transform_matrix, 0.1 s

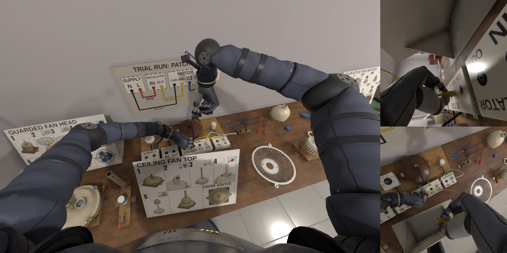R 481 -22 356, -45 43 -79, 48 -63 -61, 0, tips 14 38 124, 16 59 125, 6 45 63, -11 43 56, -22 42 51. L 527 -12 75, 35 -68 -64, 82 56 -14, 0, tips 14 -38 123, 16 -59 126, 6 -45 63, -10 -43 56, -22 -41 51. Base. Head 0 50. Camera 125 0 714, 65 0 -76, 0 -100 0
right matrix: 0.756 0.477 -0.448 0.481 0.649 -0.631 0.425 -0.022 -0.080 -0.612 -0.787 0.356; gripper: 0.000; thumb: 0.014 0.038 0.124; index: 0.016 0.059 0.125; middle: 0.006 0.045 0.063; ring: -0.011 0.043 0.056; little: -0.022 0.042 0.051
left matrix: -0.457 0.817 0.352 0.527 0.475 0.559 -0.679 -0.012 -0.752 -0.143 -0.644 0.075; gripper: 0.000; thumb: 0.014 -0.038 0.123; index: 0.016 -0.059 0.126; middle: 0.006 -0.045 0.063; ring: -0.010 -0.043 0.056; little: -0.022 -0.041 0.051
base: 0.000 0.000 0.000
head: 0.001 0.871

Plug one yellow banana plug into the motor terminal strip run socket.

right matrix: 0.756 0.476 -0.449 0.483 0.649 -0.631 0.425 -0.022 -0.081 -0.613 -0.786 0.355; thumb: 0.016 0.055 0.118; index: 0.018 0.042 0.119; ring: -0.011 0.043 0.055; little: -0.021 0.042 0.051
left matrix: -0.460 0.815 0.352 0.530 0.482 0.562 -0.672 -0.011 -0.746 -0.139 -0.652 0.066; thumb: 0.021 -0.069 0.107; index: 0.026 -0.015 0.099; middle: 0.006 -0.044 0.063; ring: -0.010 -0.043 0.055; little: -0.021 -0.041 0.051
head: 0.001 0.870
